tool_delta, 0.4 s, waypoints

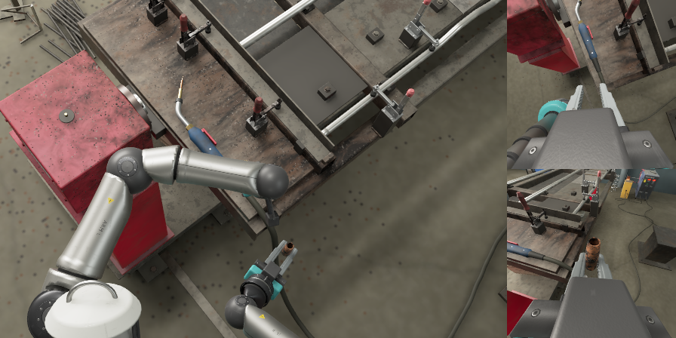R 197 1368 327, 51 50 70, 80 2 -59, 20. L 97 1295 467, -13 93 33, 91 -1 41, 30. Camera 2372, 8 93 36, 100 -9 0

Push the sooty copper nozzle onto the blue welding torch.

R574576456488492541481 L529515643503518481500
